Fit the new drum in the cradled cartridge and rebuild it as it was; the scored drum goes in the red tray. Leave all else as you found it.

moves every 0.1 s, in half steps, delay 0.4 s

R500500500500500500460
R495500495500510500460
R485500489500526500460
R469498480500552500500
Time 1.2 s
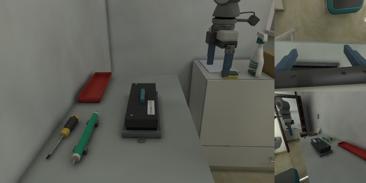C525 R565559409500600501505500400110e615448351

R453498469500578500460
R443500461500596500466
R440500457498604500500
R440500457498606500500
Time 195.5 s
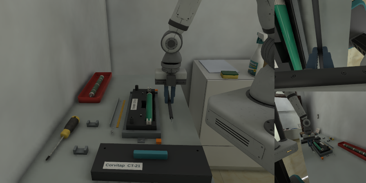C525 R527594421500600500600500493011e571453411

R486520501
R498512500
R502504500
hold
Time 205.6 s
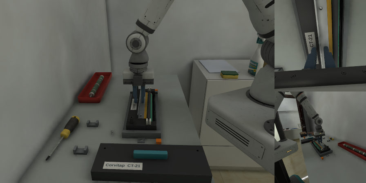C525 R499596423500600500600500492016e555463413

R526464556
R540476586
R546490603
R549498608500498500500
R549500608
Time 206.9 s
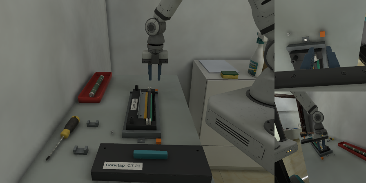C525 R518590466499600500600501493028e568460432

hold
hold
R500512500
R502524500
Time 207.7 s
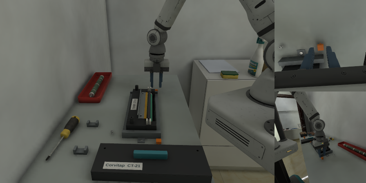C525 R520601469500600500600500493028e563465438

hold
R500498500500500500482
hold
hold
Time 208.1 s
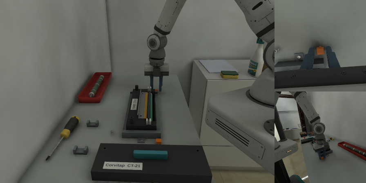C525 R520606469500600500600500493028e561468440

hold
hold
hold
R500500500500500500494
R500500500500500500504
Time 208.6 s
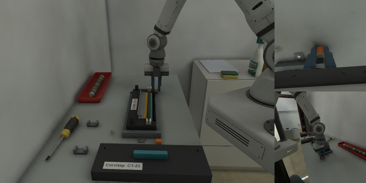C525 R520606469500600500600500493016e561468440

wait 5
R500480500
R500458500
R500426498
R496410491
R478422462
R460452433
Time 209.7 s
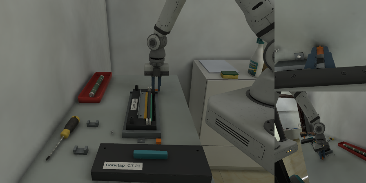C525 R520604469500600500600500493015e561467440

R455490430
R464516446
R482526471
R492520489
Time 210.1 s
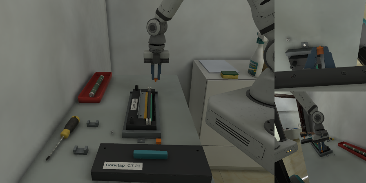C525 R518588466499600500600501493015e569459432

R500510498
hold
hold
hold
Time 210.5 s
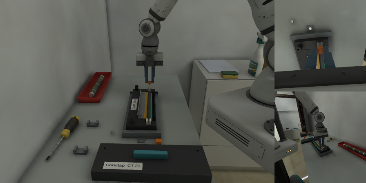C525 R511589455500600500600500493015e565460427

R500502500500502500500
R500508502
R500510502
R500510500
R502510500
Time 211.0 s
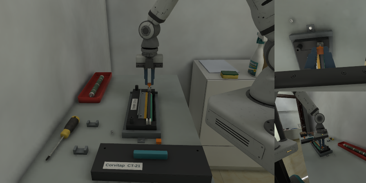C525 R511591455500600500600500493015e564460427

R502512500
R500512500
R500510500
R500500500
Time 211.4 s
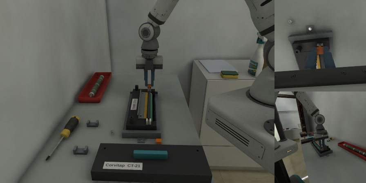C525 R511593455500600500600500492015e563461428

hold
hold
hold
hold
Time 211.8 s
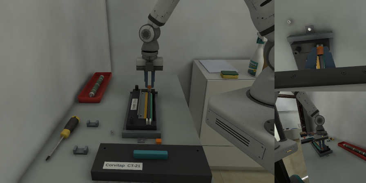C525 R511594455500600500600500492015e562462428

hold
R500500500500500500513
hold
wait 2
R500494500
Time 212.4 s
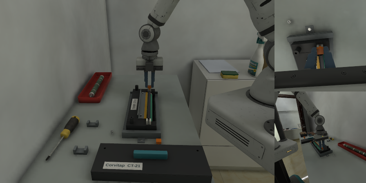C525 R511594455500600500600500492015e563462428

R500480500
R500468488
R502470449
R502482412
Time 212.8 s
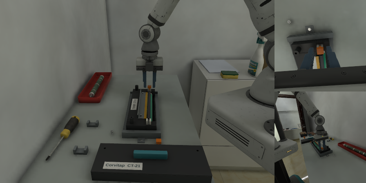C525 R511594455500600500600500492028e562462428

R503492387
R504498381
R504500379
R503500377
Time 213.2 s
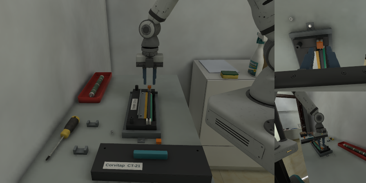C525 R511589453499600500600501492028e566459425

R503500377
R503500377
R503500377498498498500
R503500377
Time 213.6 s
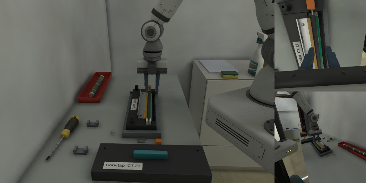C525 R512588427500600501600500492028e567455413

R504502379
R501510387
R501534414
R499554445
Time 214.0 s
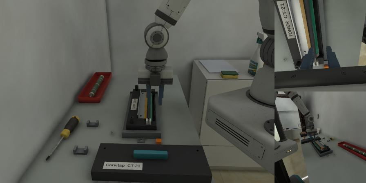C525 R512588404499600501600501492028e568454401

R499554476
R500538492
R502518500
hold
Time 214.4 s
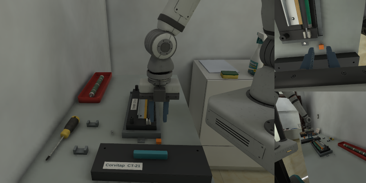C525 R513591378500600500600500493028e566456391

hold
R500512500
R500524500
R500530500
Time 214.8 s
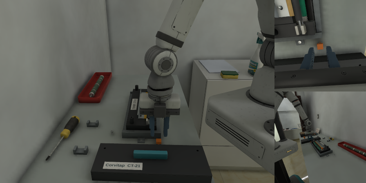C525 R513599375500600500600500493028e559461387

R500524500
R500514500
hold
hold
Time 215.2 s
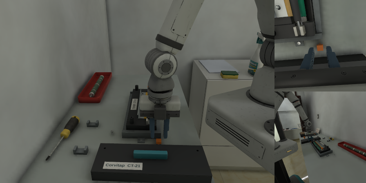C525 R513602375500600500600500493028e557462387

R500498500500500500482
hold
R500500500
hold
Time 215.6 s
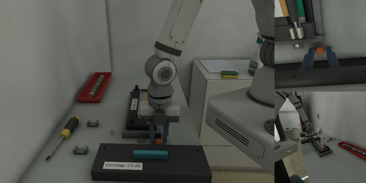C525 R513605375500600500600500493028e555464386

hold
hold
R500500500500500500494
R500500500500500500504
